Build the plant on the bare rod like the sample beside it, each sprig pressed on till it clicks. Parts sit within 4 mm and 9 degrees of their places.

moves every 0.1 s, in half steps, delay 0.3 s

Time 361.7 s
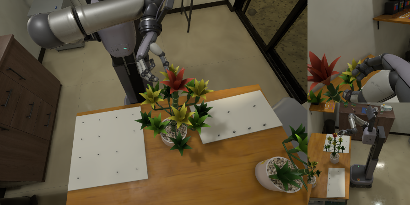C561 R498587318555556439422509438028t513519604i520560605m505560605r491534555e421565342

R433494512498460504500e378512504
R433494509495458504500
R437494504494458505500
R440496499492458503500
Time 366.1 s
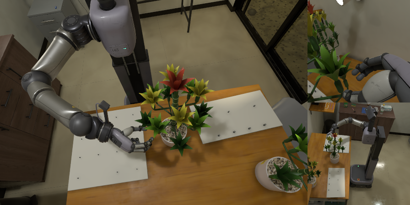C561 R486625285577550539545501411028t513519604i520560605m505560605r491534555e382612334

R538514519
R532512518
R524508514
R515504509
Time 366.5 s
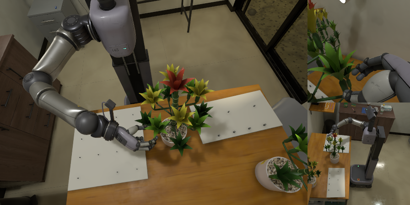C561 R491627287577550539545501411028t513519604i520560605m505560605r491534555e384612333

hold
hold
Rt500504500i500496500m500496500
Rt500505500i500495500m500495500
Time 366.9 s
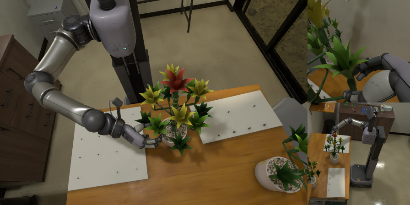C561 R494629289577550539545500411028t513519604i520560605m505560605r491534555e386612332

Rm500495500
Rt500504500i500495500m500495500
Rt500503500i500495500m500495500
Rt500503500i500495500m500495500
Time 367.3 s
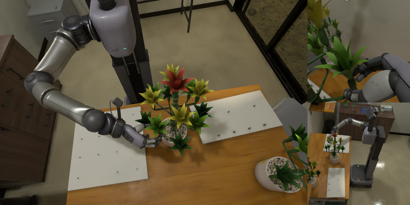C561 R494629289577550539545500411020t513523604i520555605m505556605r491534555e386612332

Rt500504500i500495500m500495500
Ri500495500m500495500
Rt500504500i500494500m500495500
Rt500501499i499498499m500499499
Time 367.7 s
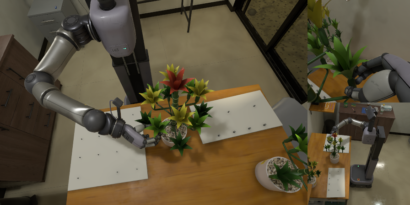C561 R494629289577550539545500411011t513526604i520550605m505550605r491534555e386612332

Rt500506498i499497498m500498498r500500498
R504500505t500507498i499498499
Rt500508498i499497499r500500497
R507498499
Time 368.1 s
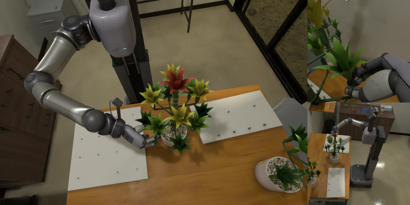C561 R494629289577550539545501411009t513526604i520548605m505548605r491534555e386612332

R512498496
R512498496t501506499m500497499r500500498
hold
hold
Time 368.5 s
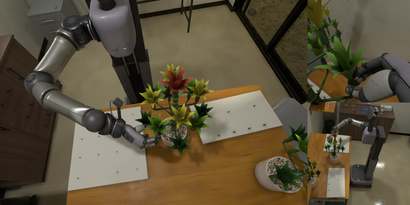C561 R495629289577550539545500411008t513527604i520548606m505548605r491534552e387612332

Rr500501499
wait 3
R502498503
hold
hold
R502498503t501503499i500498499m500498499
Rt500499500i500499500m500499500
Rt500498500i500502500m500502500
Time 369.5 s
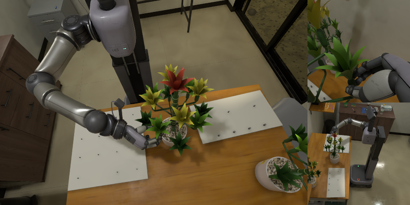C561 R496629288577550539545500411010t513526605i520549606m505548605r491535550e388612332

Rt500497500i500503500m500503500
Rt500496500i500504500m500504500
Rt500496500i500506500m500506500r500500501
Rt500498500r500499503
Rr500499504
hold
Rr500500502
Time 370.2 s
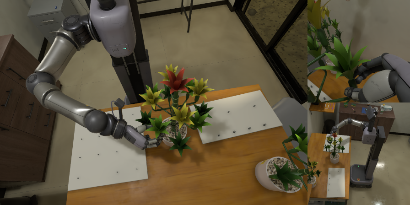C561 R496629288577550539545500411019t512522605i520554606m505554605r491535551e388612332

R494496499t500496500i500504500m500505500r500500502
R478488492
R457480491
R435474498m500501500
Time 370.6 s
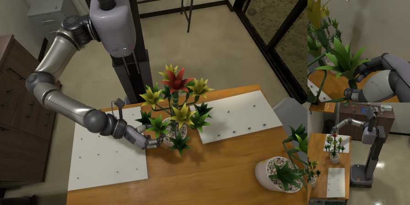C561 R496629288577550539545500411022t512522605i520557606m505557605r492534555e388612332

R417470514498502504500
R405462531497502505500
R406454549496500508500
R411448562496498508500
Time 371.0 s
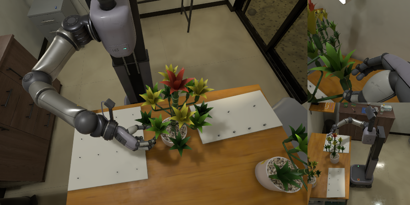C561 R485625287577551539545501411029t512519604i520560606m505560605r492534556e380611335

R427448562496498508500
R447456552
R468470538500498503500
R486484518
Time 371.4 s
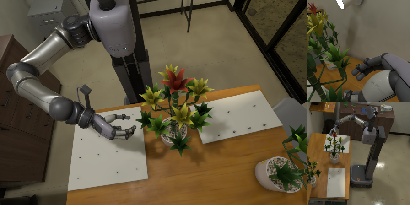C561 R469617296575555537544500410029t512518604i520560606m505560605r492534556e366606344

hold
hold
hold
hold
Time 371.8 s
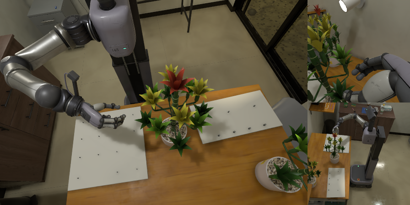C561 R465613301574556537545500411029t512518604i520560606m505560605r492534556e362605348

R502494506500506500500
R502488509500512500500
R503478513500522500500
R504474515500530500500
R509474518500536497500
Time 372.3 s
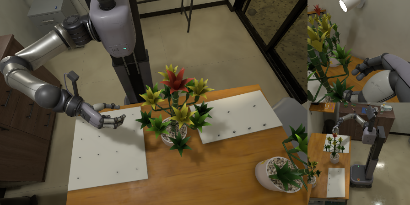C561 R465613301575556536543500410029t512518604i520560606m505560605r492534556e361604348

R515478519501538494500
R525482519502540493500
R536484517501542492500
R548486516499542493500
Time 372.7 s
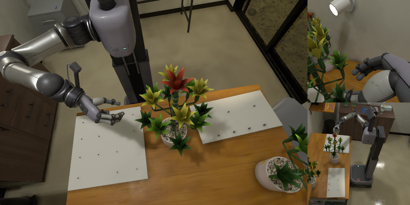C561 R466609303580555522527500404029t512518604i520560606m505560605r492534556e359599351

R555486512499542496500
R557486511499540496500
R554490511499536496500
R547494509499528496500
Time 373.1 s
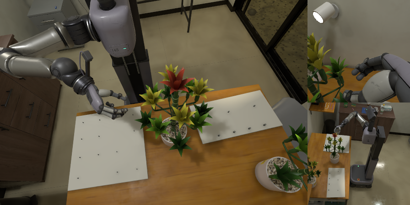C561 R472606305585552502502500400029t512518604i520560606m505560605r492534556e364596347

R538496506500518497500
R525498503500510500500
hold
hold
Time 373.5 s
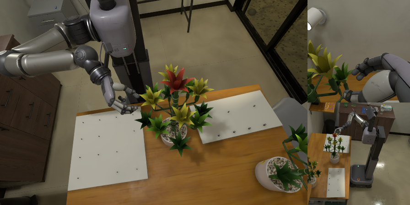C561 R480605306585550486484500401029t512518604i520560606m505560605r492534556e372593341

hold
hold
hold
R516506498
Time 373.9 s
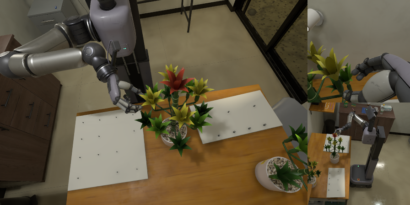C561 R483605306585550482479500402029t512518604i520560606m505560605r492534556e376592338

R529512492
R540516489
R541516491
R536514494
R528510496
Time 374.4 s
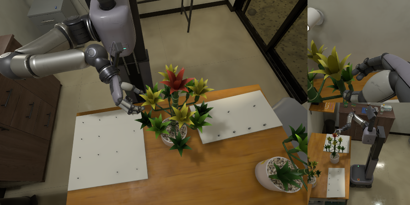C561 R486606305585550482479500402029t512518604i520560606m505560605r492534556e380592337

R517506499
hold
hold
Rt500505500i500495500m500496500
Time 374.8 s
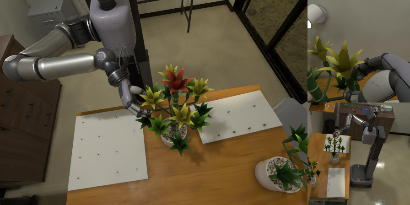C561 R491608303585550482479500402029t512518604i520560606m505560605r492534556e385593334

Rt500506500i500494500m500495500
Ri500494500m500495500
Rt500505500i500493500m500495500
Rt500504500i500494500m500495500
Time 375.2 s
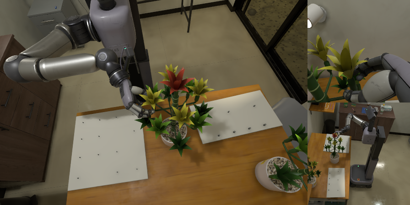C561 R492609303585550482479500402022t512522605i520556606m505557605r492534556e385593334

Rt500504500i500493500m500495500
Rt500505500i500493500m500495500
Rt501500500i499498499m500495500
Ri499499499m500495500
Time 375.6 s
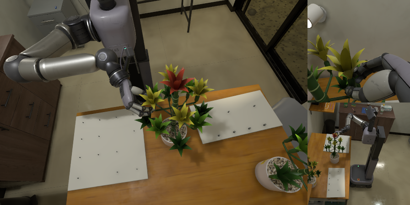C561 R492609303585550482479500402011t512526605i520550606m505551605r492534556e385593334

Rt500505499i499494498m500499499
Rt500510498i499493499m500499499r500500498
hold
Rm500498499r500500497
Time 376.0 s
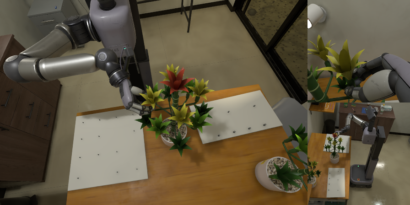C561 R491609303585550482479500402010t513525605i520548606m505547606r492534556e385593334

R504498505t501508498
R503498508r500500498
hold
Rr500500498
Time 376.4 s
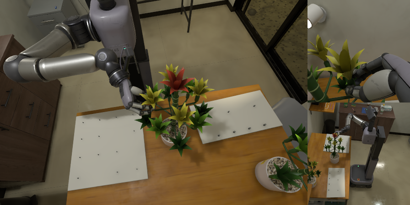C561 R491609303585550482479500402008t512527605i521547607m506548605r492534553e385593334

R502498503
hold
Rr500501499
hold
Rt501506498i499495498
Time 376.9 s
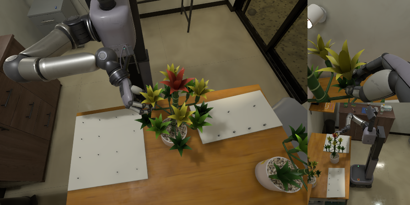C561 R491608304585550482479500402008t512527605i520547607m506548605r492534551e385592334

Rt500502500i500498500m500499500
Rt500499500i500501500m500501500r500499501
Rt500498500i500502500m500503500
Rt500497500i500506501m500504500
Rt500496500i500506500m500505500
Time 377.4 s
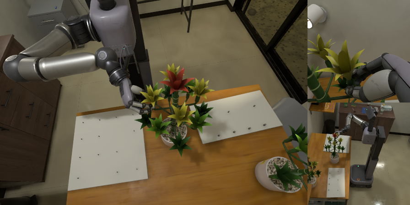C561 R491608304585550482479500402010t512526605i521548607m506549606r492534550e385592334

Rt501497499i499510498m500503500r500500502
Rt501501499i500506498r500500503
Ri500505499r500500504
Rt500503500i500500499
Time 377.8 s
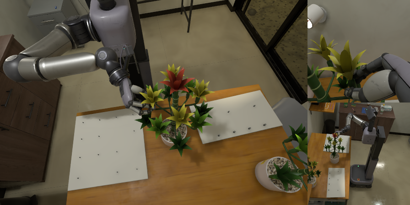C561 R492608304585550482479500402016t512522605i520550608m506553605r492534551e385592334

R500498503t500497500i500503499m500505500
R488494504t500495500i500504499m500507500
R469488506i500505500
R450484504500490500500t500497500
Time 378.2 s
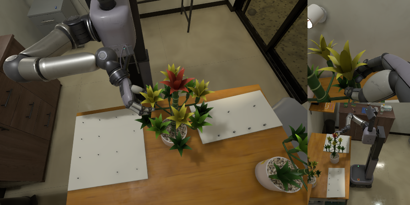C561 R491608304585550482479500402018t513524605i520555605m506554605r492534555e385592334

R434484501500480500500e417512543
R424488494501468502500e402518557
R416490490501460504500e402518567
R415492488501456507500
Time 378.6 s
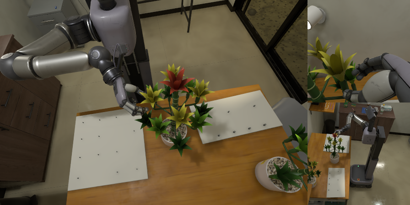C561 R484606305585550486484500401028t512519604i520560605m506560605r492534555e376593339

R414490491499456508500
R419490497498458507500
R424490501498462507500
R438488505498468504500
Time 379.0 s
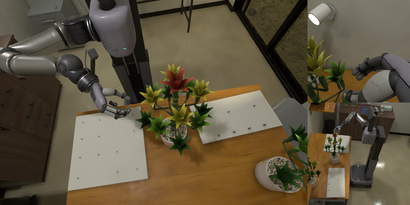C561 R469605303584554508509501400029t512519605i520560605m506561605r492534555e361595350

R454490506498476501500
R475494507500484500500
hold
hold
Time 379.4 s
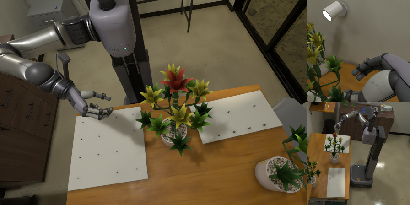C561 R457604304580556522526500404029t512519605i520560605m506561605r492534555e355597356

hold
hold
hold
hold
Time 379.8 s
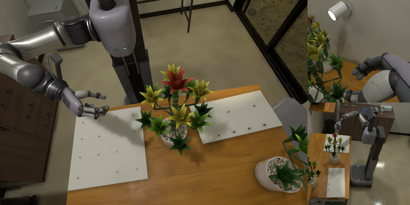C561 R455603305579555526531500405029t512519605i520560605m506561605r492534555e354598358

R503500500
hold
hold
R503500500
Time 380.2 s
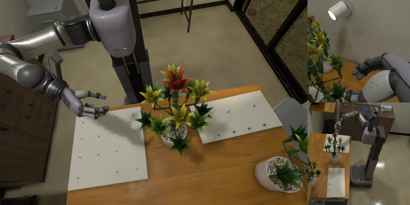C561 R455603305579556526531500405029t512519605i520560605m506561605r492534555e354598358

hold
hold
hold
hold
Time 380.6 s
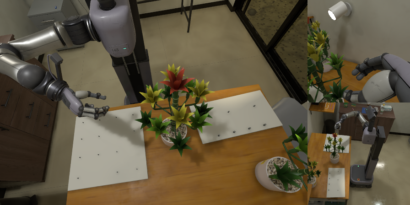C561 R455603304579556526531500405029t512519605i520560605m506561605r492534555e354598358

done
